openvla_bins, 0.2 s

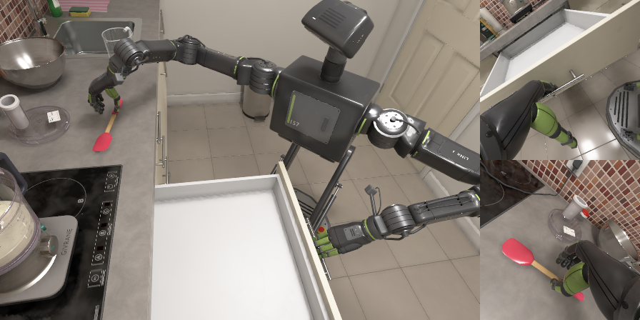R -445 -170 970, -7 68 73, -99 3 -12, 33, tips 15 23 124, 21 71 125, 4 71 126, -12 71 122, -27 73 109. L 282 256 894, -10 55 83, 98 -7 16, 96, tips 15 12 123, 21 -112 122, 4 -106 125, -13 -108 121, -28 -107 101. Camera 1585, 7 -68 -73

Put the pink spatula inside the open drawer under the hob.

126 133 133 128 128 128 89 128 128 128 128 128 128 128 128 128 128 128 128 128 128 128 126 128 128 128 128 128 240 128 128 128 128 130 128 128 128 128 128 128 128 129 130 130
